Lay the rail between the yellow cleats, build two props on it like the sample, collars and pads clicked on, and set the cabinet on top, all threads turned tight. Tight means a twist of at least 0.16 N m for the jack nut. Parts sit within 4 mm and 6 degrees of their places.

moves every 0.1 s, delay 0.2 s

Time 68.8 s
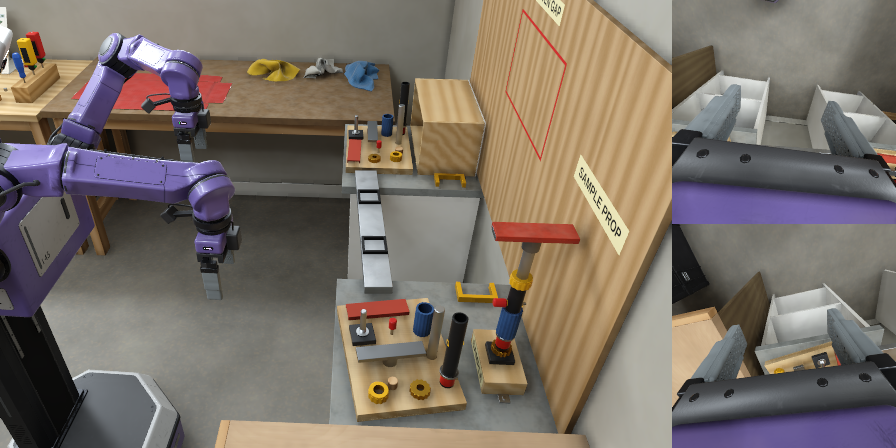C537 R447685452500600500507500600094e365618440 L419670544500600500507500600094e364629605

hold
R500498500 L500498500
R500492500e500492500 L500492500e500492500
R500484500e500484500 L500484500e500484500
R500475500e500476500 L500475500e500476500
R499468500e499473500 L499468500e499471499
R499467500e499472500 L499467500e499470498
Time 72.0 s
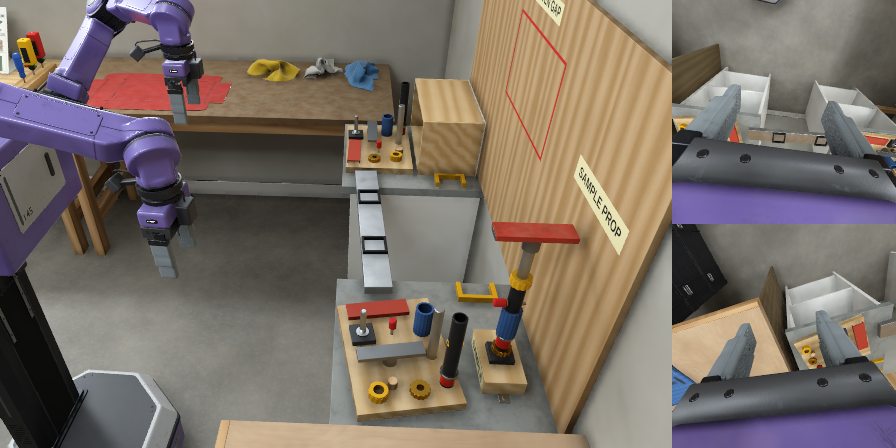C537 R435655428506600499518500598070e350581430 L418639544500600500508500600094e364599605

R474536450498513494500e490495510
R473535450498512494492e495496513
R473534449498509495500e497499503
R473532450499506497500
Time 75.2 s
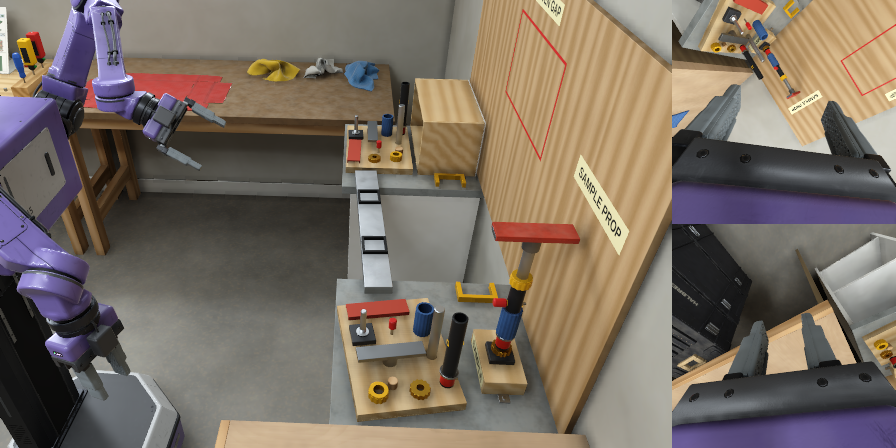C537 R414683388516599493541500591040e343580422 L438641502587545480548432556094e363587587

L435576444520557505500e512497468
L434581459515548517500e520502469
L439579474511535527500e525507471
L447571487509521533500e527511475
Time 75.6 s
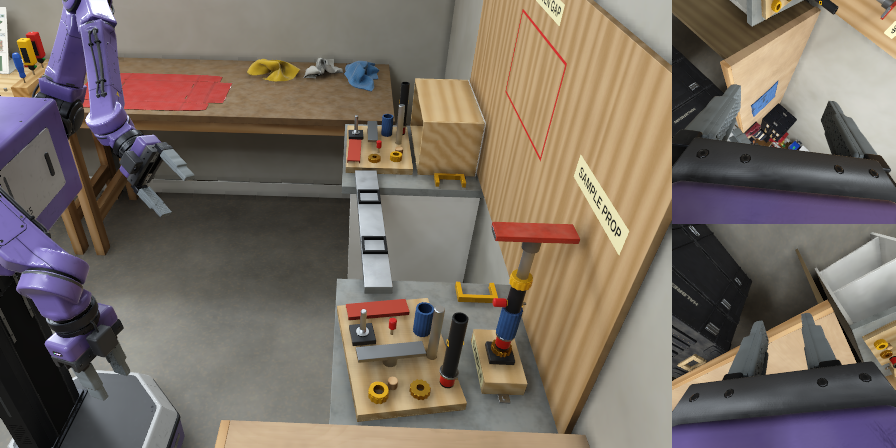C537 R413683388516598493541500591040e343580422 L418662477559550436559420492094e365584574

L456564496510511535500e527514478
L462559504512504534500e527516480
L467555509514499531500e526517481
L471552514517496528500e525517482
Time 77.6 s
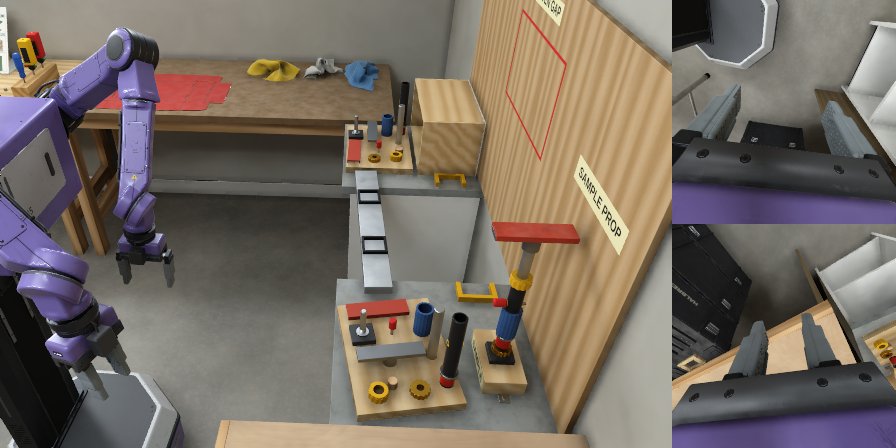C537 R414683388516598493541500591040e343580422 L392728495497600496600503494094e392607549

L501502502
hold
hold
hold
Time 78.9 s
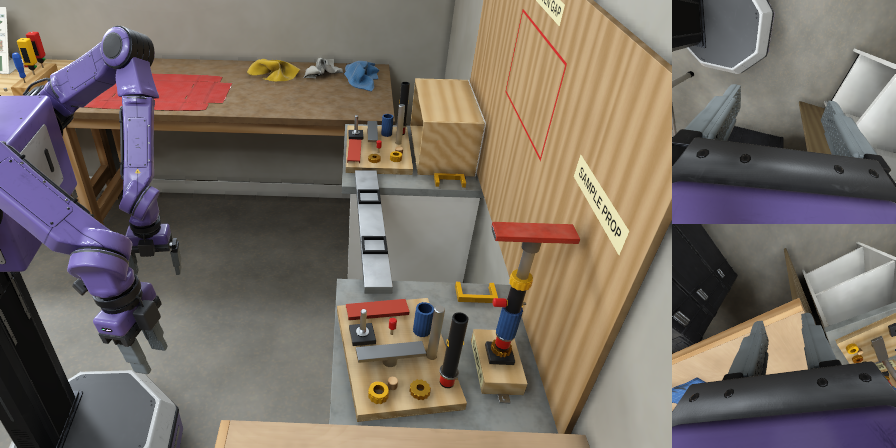C537 R429683404517598496528500596040e354580427 L394730508500600500599500511094e385608559

B500500577
B500500576
B500500572
B500500565
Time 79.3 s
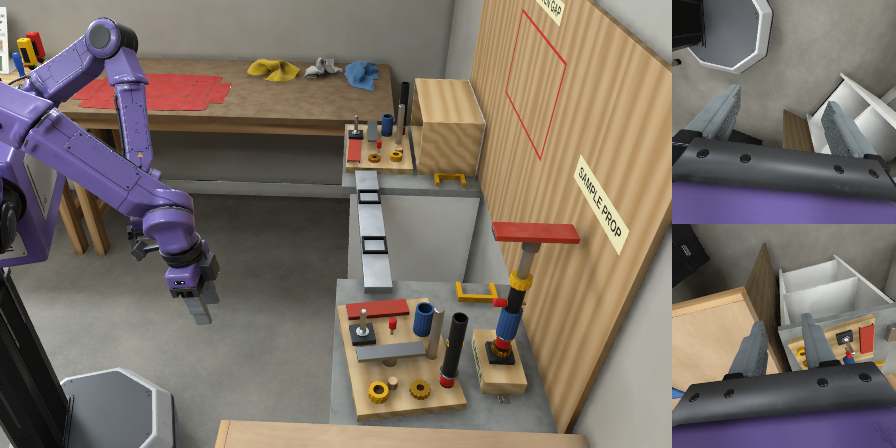C537 R447683432517599499506500600040e369580438 L390730526500600500594500533094e371608574

B500500555
B500500544
R500500498 B500500532
B500500519
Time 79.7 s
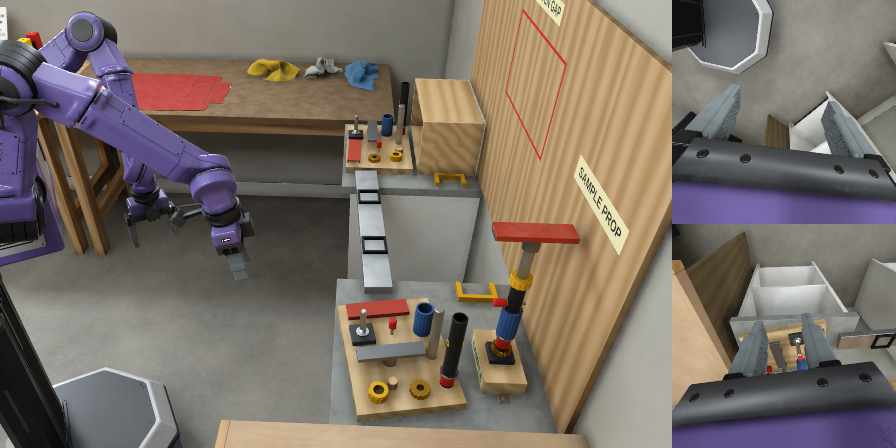C537 R458683460517599502487500599040e381580451 L384730541500600500586500551094e356608584

R500500498 L500500499 B501500507
R500500498 B505500500
R500500498 B512500499
L501500500 B520500499
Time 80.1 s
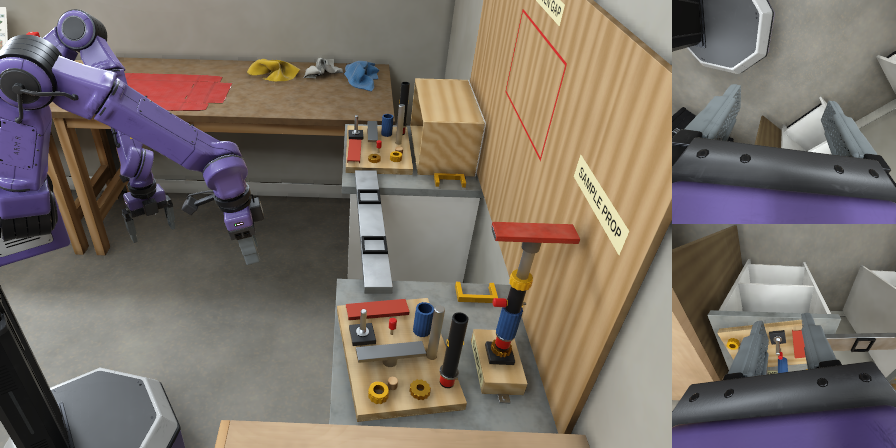C537 R461683469517599503480500598040e384580455 L381730546500600500583500556094e351608587

B527500500
B534500500
B541500500
L501500500 B547500500
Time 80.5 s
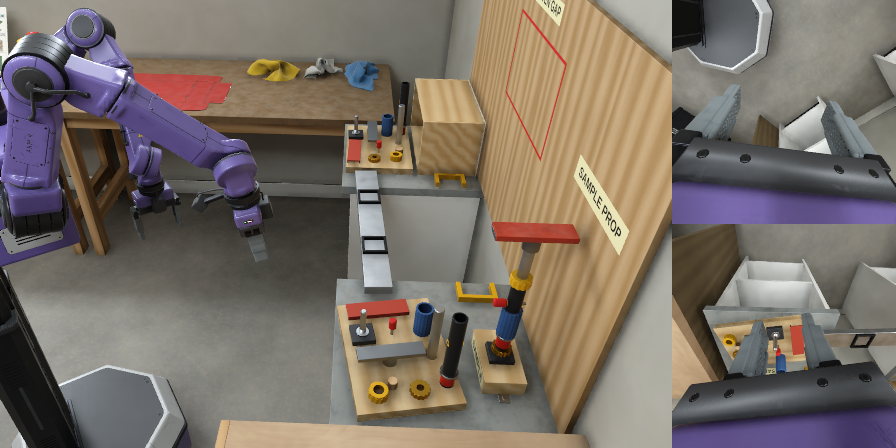C537 R467683472517598504480500598040e390580459 L387730549500600500583500556094e357608590

B552500500
B557500500
B562500500
B566500501
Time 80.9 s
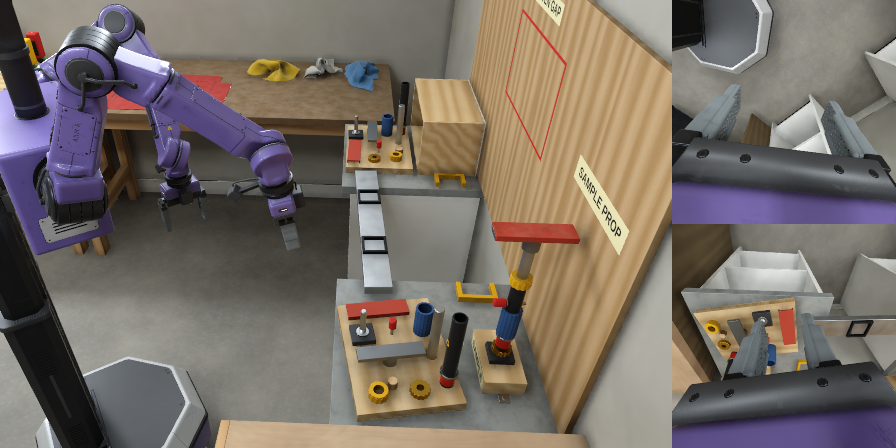C537 R486683484517598504480500598040e412580472 L407730561500600500583500556094e379608603

B569500501
B572500500
B574500500
B574500500
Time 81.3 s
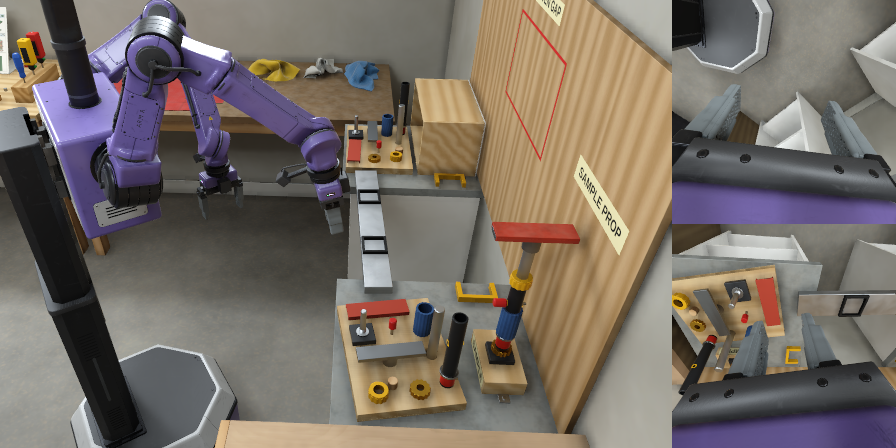C537 R510683499517598504480500598040e437580487 L431730575500600500583500556094e404608618

B574500500
B574500500
B573500501
B570500501
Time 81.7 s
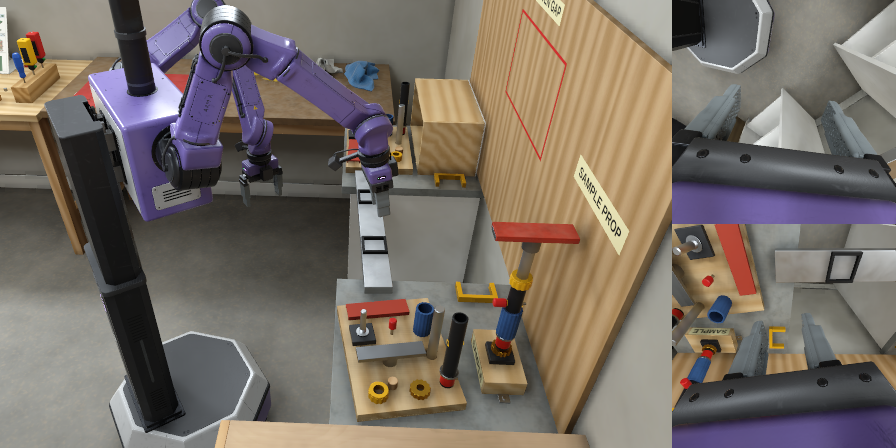C537 R537683515517599504480500598040e464580503 L458730592500600500583500556094e431608635

B567500500
B564500500
B560500500
B556500500
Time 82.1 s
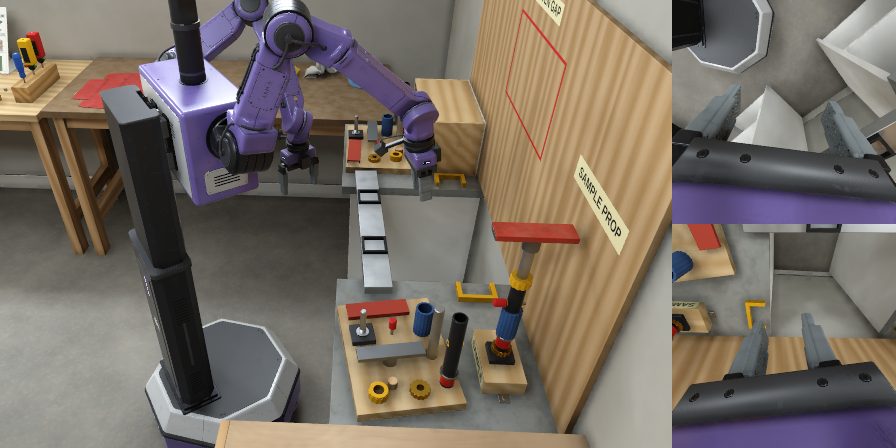C537 R563683531517599504480500598040e489580518 L483730607500600500583500556094e455608650

B550500500
B544500500
B537500500
B531500500
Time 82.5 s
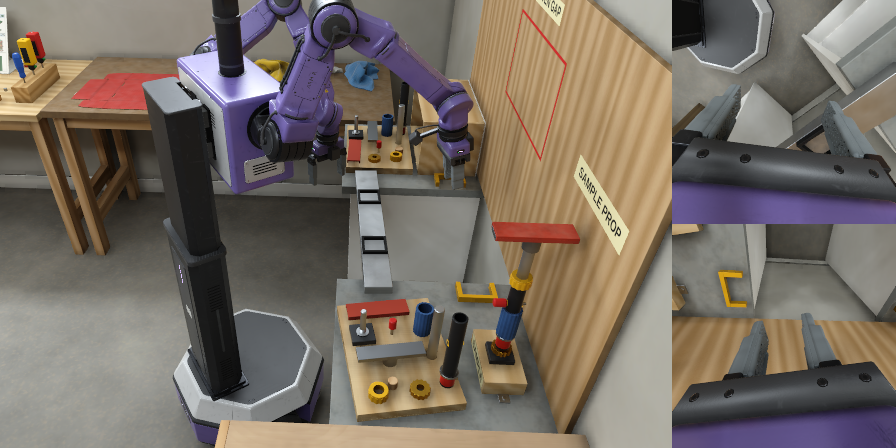C537 R580683541517599504480500598040e503580527 L501730618500600500583500556094e470608659

B524500500
B517500500
B509500500
B503500498
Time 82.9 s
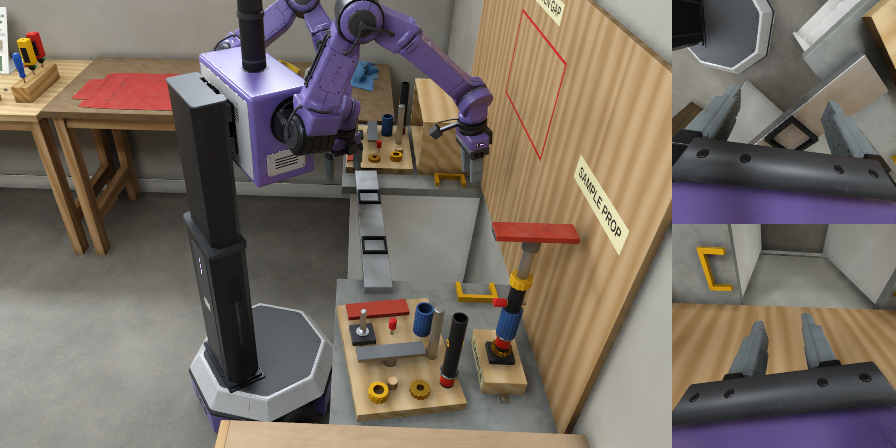C537 R593683549517599504480500598040e516580535 L513730625500600500583500556094e483608667

B500500489
B500500475
L500500499 B500500460
R501501498 B500500448
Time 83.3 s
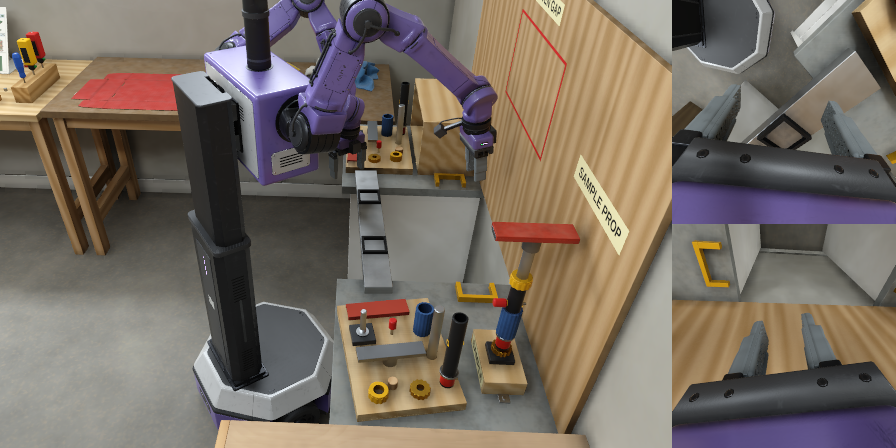C537 R593683548517599503481500598040e517580535 L515730626500600500583500555094e484608667

R501501498500501500500 B500500438
R499500498 B500500431
R498499498 L499499499 B500500426
B500500423
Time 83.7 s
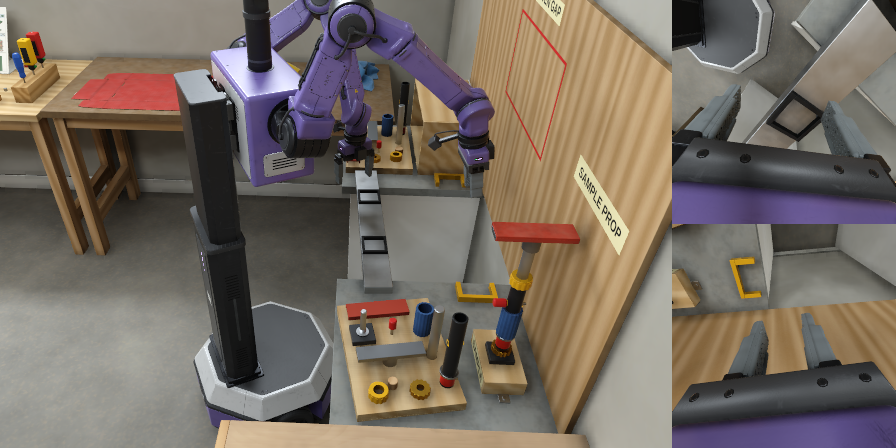C537 R586683523517599500498500600040e506580522 L521730613500600500591500541094e500608657

B500500423
B500500427
B500500433
B500500441
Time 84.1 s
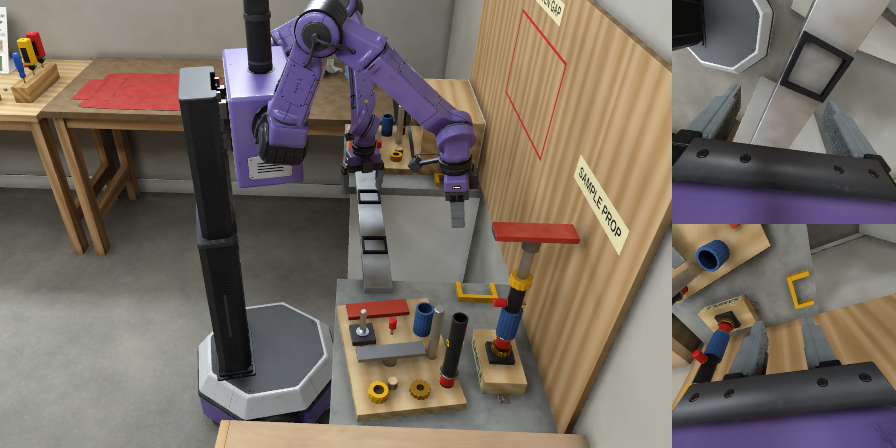C537 R571683496517598497518500598040e495580512 L525730597500600500598500522094e512608647

B500500451
R501499502 B500500464
B500500478
hold
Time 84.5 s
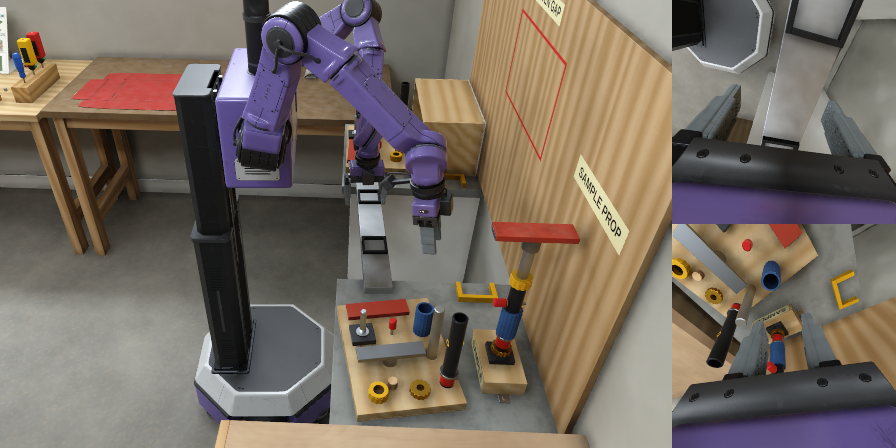C537 R552683474516598494537500593040e479580504 L527730581500600500600500503094e524608632

R501500502 L500500502
R501500502
R500500501500499500500 L500500501
R500500500
